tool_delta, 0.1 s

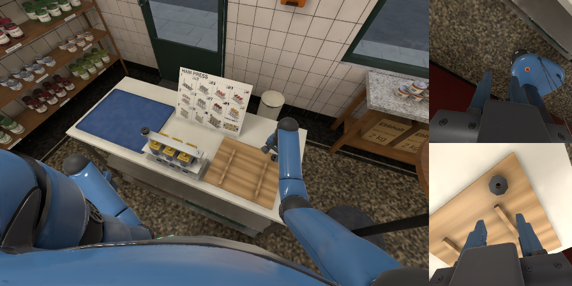R 282 781 438, 0 100 0, 68 0 -74, 50. L -450 760 265, 0 100 0, 100 0 4, 30. Base. Camera 1744, 0 84 55, 100 0 0

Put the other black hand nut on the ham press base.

R499498500500500500500 L501498501500500500500 B495476507
